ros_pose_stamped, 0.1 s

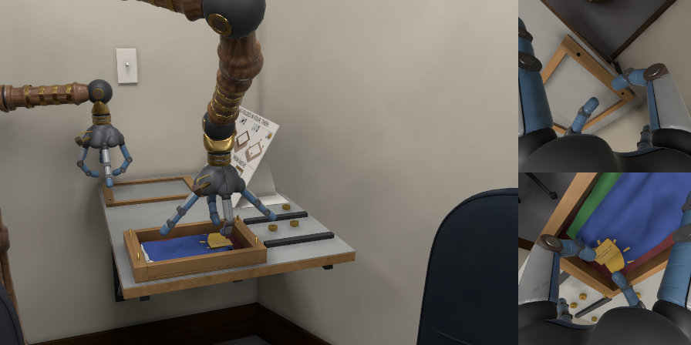R 292 -539 56, 1 0 -100, 80 60 0, 48, tips 0 -34 163, 146 0 158, 0 34 163, -146 0 157. L 576 -27 72, 1 0 -100, -59 80 0, 40, tips 0 30 163, 144 0 159, 0 -30 163, -146 0 158. Base. Camera -886 -980 587, 92 26 -29, 28 -96 1
right_pose: {position: {x: 0.2923, y: -0.5395, z: 0.0562}, orientation: {x: 0.448, y: 0.894, z: 0.001, w: 0.002}}
right_gripper: {position: 0.0482}
right_thumb: {thumb_x: 0.0000, thumb_y: -0.0337, thumb_z: 0.1630}
right_index: {index_x: 0.1457, index_y: -0.0002, index_z: 0.1578}
right_middle: {middle_x: -0.0003, middle_y: 0.0341, middle_z: 0.1627}
right_ring: {ring_x: -0.1464, ring_y: 0.0001, ring_z: 0.1573}
left_pose: {position: {x: 0.5756, y: -0.0269, z: 0.0718}, orientation: {x: -0.313, y: 0.950, z: -0.001, w: 0.002}}
left_gripper: {position: 0.0401}
left_thumb: {thumb_x: 0.0000, thumb_y: 0.0299, thumb_z: 0.1629}
left_index: {index_x: 0.1441, index_y: 0.0001, index_z: 0.1594}
left_middle: {middle_x: 0.0000, middle_y: -0.0298, middle_z: 0.1631}
left_ring: {ring_x: -0.1458, ring_y: 0.0001, ring_z: 0.1578}
base: {forward: 0.0000, left: 0.0000, turn_left: 0.000}

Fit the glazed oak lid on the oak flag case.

right_pose: {position: {x: 0.3044, y: -0.5296, z: 0.0853}, orientation: {x: 0.425, y: 0.905, z: 0.001, w: 0.002}}
right_gripper: {position: 0.0486}
right_thumb: {thumb_x: 0.0000, thumb_y: -0.0338, thumb_z: 0.1630}
right_index: {index_x: 0.1449, index_y: -0.0002, index_z: 0.1579}
right_middle: {middle_x: -0.0003, middle_y: 0.0349, middle_z: 0.1629}
right_ring: {ring_x: -0.1464, ring_y: 0.0001, ring_z: 0.1574}
left_pose: {position: {x: 0.5756, y: -0.0268, z: 0.0719}, orientation: {x: -0.313, y: 0.950, z: -0.001, w: 0.002}}
left_index: {index_x: 0.1460, index_y: 0.0002, index_z: 0.1575}
left_middle: {middle_x: 0.0000, middle_y: -0.0304, middle_z: 0.1626}
left_ring: {ring_x: -0.1461, ring_y: 0.0001, ring_z: 0.1579}
